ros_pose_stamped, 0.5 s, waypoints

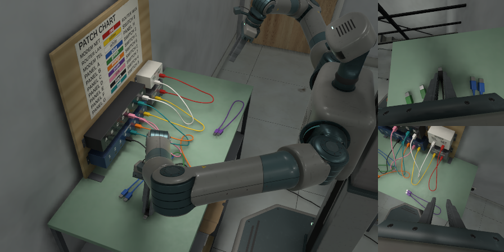R 471 -346 259, 36 10 -93, 25 -97 0, 34. L 563 355 19, 0 42 -91, 100 2 0, 14. Base. Camera 211 977 1054, 24 -70 -67, -94 -34 2
right_pose: {position: {x: 0.4709, y: -0.3462, z: 0.2594}, orientation: {x: -0.974, y: -0.125, z: -0.189, w: 0.027}}
right_gripper: {position: 0.0338}
left_pose: {position: {x: 0.5633, y: 0.3548, z: 0.0186}, orientation: {x: -0.684, y: -0.696, z: -0.153, w: 0.153}}
left_gripper: {position: 0.0139}
base: {forward: 0.0000, left: 0.0000, turn_left: 0.000}

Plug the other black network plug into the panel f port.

right_pose: {position: {x: 0.4709, y: -0.3464, z: 0.2594}, orientation: {x: -0.974, y: -0.125, z: -0.189, w: 0.027}}
left_pose: {position: {x: 0.5752, y: 0.3035, z: 0.0797}, orientation: {x: -0.759, y: -0.614, z: -0.169, w: 0.134}}
left_gripper: {position: 0.0001}
base: {forward: 0.0002, left: 0.0000, turn_left: 0.000}
